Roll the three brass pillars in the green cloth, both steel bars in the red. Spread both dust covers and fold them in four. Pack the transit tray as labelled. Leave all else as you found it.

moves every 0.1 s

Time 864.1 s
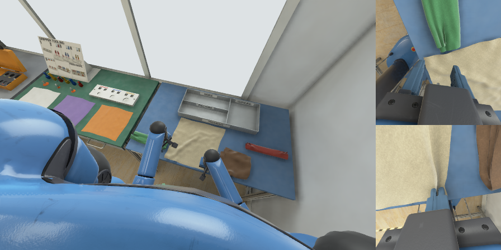C559 R531725304500600500596500471002e557654229 L467706332500600500570500572053e453653253

L498494501500505500500
hold
hold
hold
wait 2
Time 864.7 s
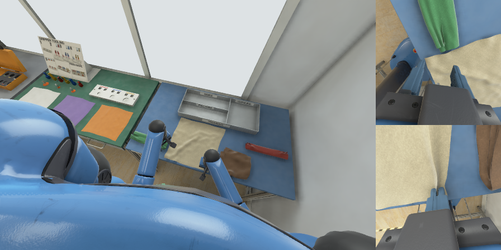C559 R531725304500600500596500471002e557654229 L466704332500600500573500569053e453653254

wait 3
R500502499
R501502499500500500511
R504501498
R506501498500500500517
R505501499
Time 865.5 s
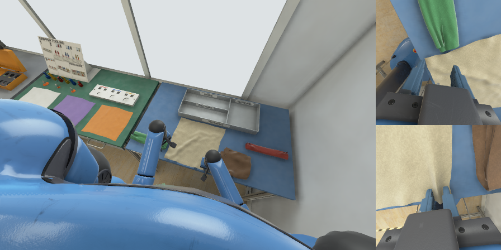C560 R532725303500600500596500471019e558653228 L466704332500600500573500569053e453653254

R504501499500501500506
R504500498
R503501499500500500506
R503501499
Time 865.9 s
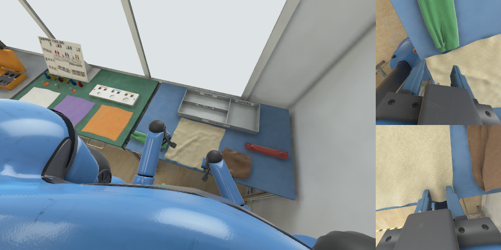C559 R533725303500600500596500471031e558653227 L466704332500600500573500569053e453653254

R504500499500500500506
R504501499
R503501499500500500507
R503500498
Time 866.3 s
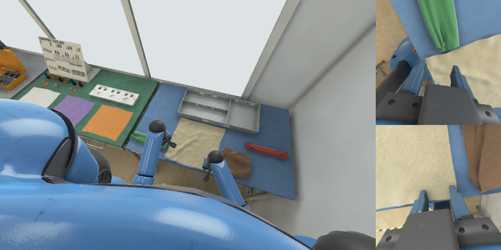C559 R535725302500600500596500471044e558653227 L466704332500600500573500569053e453653254

R504501498500500500506
R504501499
R503500499500500500504
R503501499
